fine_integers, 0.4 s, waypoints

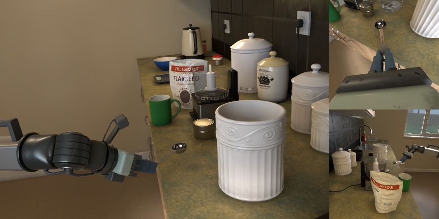R 728 405 44, 13 84 -53, 99 -11 7, 12. Camera 1235 -114 433, -61 72 -32, 78 62 -9
72786,40469,4431,-17020,-15741,-10113,1195

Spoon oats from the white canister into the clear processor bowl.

80230,40760,16801,-15664,-17905,-7486,43
